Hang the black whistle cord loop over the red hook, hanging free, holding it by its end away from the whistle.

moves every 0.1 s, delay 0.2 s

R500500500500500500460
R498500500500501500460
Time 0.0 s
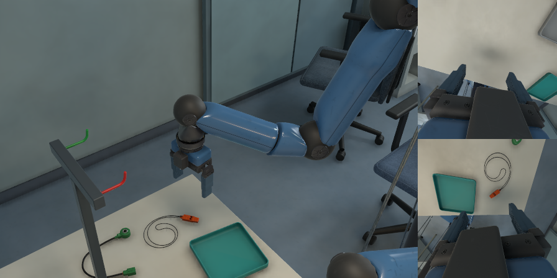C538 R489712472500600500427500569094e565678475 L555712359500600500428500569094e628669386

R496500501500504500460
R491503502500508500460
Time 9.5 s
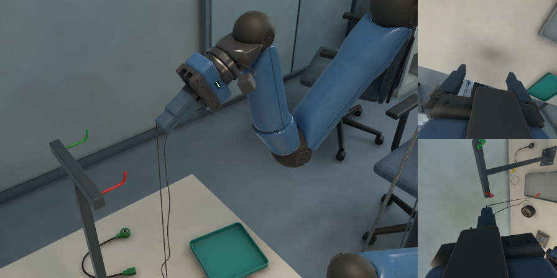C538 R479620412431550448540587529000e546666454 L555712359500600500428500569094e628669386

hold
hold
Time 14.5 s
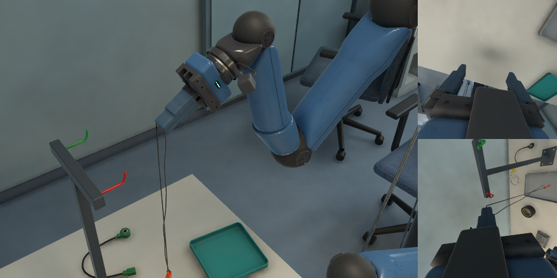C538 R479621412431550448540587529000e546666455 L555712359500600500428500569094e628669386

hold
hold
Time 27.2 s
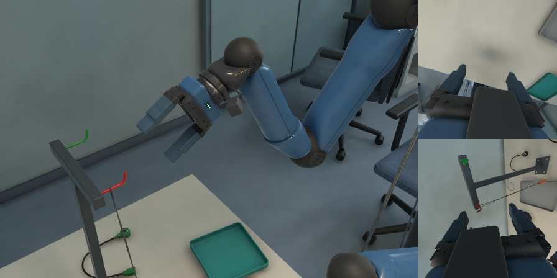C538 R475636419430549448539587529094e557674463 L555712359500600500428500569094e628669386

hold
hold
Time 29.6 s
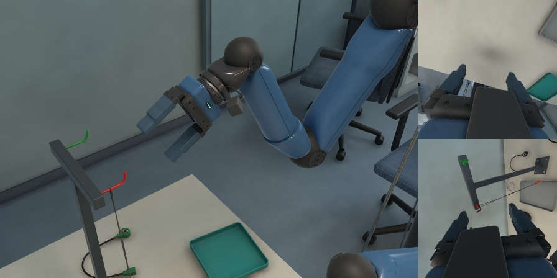C538 R475636419430549449540587529094e557674463 L555712359500600500428500569094e628669386

hold
hold
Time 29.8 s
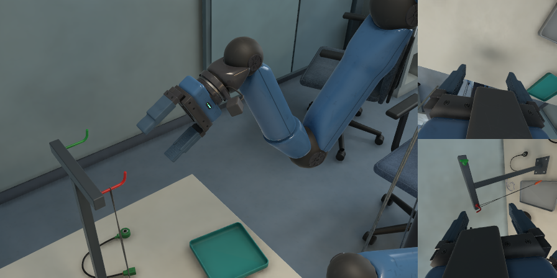C538 R475636419430549449540587529094e557674463 L555712359500600500428500569094e628669386

hold
hold
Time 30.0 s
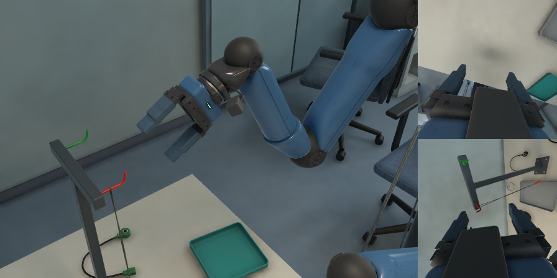C538 R475636419430549449540587529094e557674463 L555712359500600500428500569094e628669386

hold
hold
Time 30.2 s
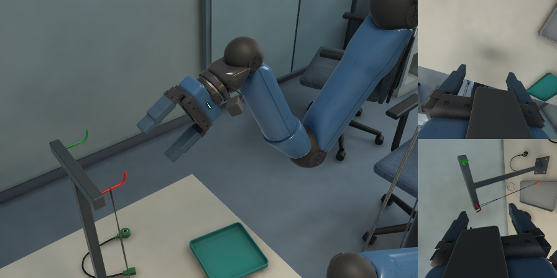C538 R475636419430549449540587529094e557674463 L555712359500600500428500569094e628669386

hold
hold
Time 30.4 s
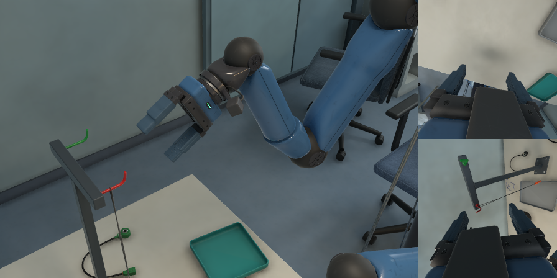C538 R475636419430549449540587529094e557674463 L555712359500600500428500569094e628669386

done
